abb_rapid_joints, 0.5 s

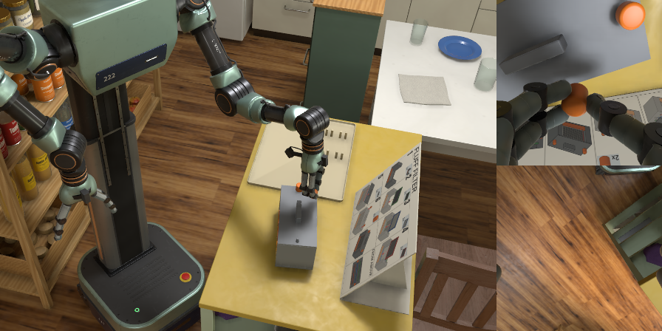R joints -30 139 132 -75 36 138, 371 -325 1142, 0 0 -100, 0 100 0, 126, tips 0 -75 146, 12 74 147, -12 74 147. L joints 31 4 82 3 -103 -73, 606 268 1039, 17 2 -98, -31 95 -4, 11, tips 0 13 145, 12 -14 146, -12 -16 146. Torso joints 886. Base. Camera 1339 -702 2288, -52 50 -70, 67 75 4
T_ROB_R: MoveAbsJ [-30.5,139.1,131.6,-75.0,35.6,138.1], vmax, fine, tool0;
T_ROB_R: g_MoveTo 126.1;
T_ROB_R: Set_thumb [0.0,-74.9,145.6];
T_ROB_R: Set_index [11.5,73.6,146.7];
T_ROB_R: Set_middle [-11.5,73.6,146.7];
T_ROB_L: MoveAbsJ [30.9,3.9,81.9,2.9,-102.7,-72.8], vmax, fine, tool0;
T_ROB_L: g_MoveTo 10.9;
T_ROB_L: Set_thumb [0.0,13.0,145.0];
T_ROB_L: Set_index [11.5,-14.5,146.1];
T_ROB_L: Set_middle [-11.5,-15.5,146.2];
Set_torso [885.8];
Set_base [0.0,0.0,0.0];

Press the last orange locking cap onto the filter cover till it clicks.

T_ROB_R: MoveAbsJ [-30.4,139.1,131.7,-75.1,35.7,138.1], vmax, fine, tool0;
T_ROB_L: MoveAbsJ [42.2,-7.8,61.0,-4.4,-93.3,-85.3], vmax, fine, tool0;
T_ROB_L: g_MoveTo 0.0;
T_ROB_L: Set_thumb [0.0,-8.0,134.2];
T_ROB_L: Set_index [11.5,2.4,138.9];
T_ROB_L: Set_middle [-11.5,1.6,139.0];
Set_base [-0.1,0.2,0.0];
